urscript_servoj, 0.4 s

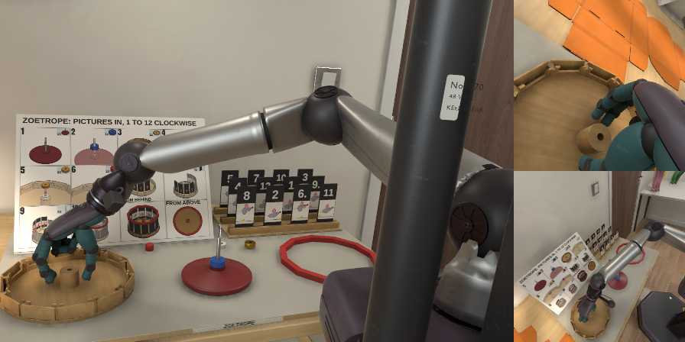R joints -23 80 66 69 -60 36 -18, 359 583 39, 0 0 -100, -15 99 0, 45, tips 15 17 124, 23 77 125, 6 76 125, -10 40 67, -22 39 60. Torso joints 699. Base. Camera -407 314 460, 96 -7 -26, -5 -100 8
servoj([-0.4092, 1.3958, 1.1580, 1.2087, -1.0479, 0.6256, -0.3124])
rq_move(137)
set_thumb([0.015, 0.017, 0.124])
set_index([0.023, 0.077, 0.125])
set_middle([0.006, 0.076, 0.125])
set_ring([-0.010, 0.040, 0.067])
set_little([-0.022, 0.039, 0.060])
set_torso([0.699])
set_base([0.000, 0.000, 0.0000])

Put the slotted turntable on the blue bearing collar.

servoj([-0.4103, 1.3969, 1.1569, 1.2075, -1.0484, 0.6250, -0.3127])
rq_move(163)
set_thumb([0.015, 0.022, 0.124])
set_index([0.023, 0.073, 0.125])
set_middle([0.006, 0.071, 0.125])
set_ring([-0.010, 0.041, 0.066])
set_little([-0.021, 0.039, 0.060])
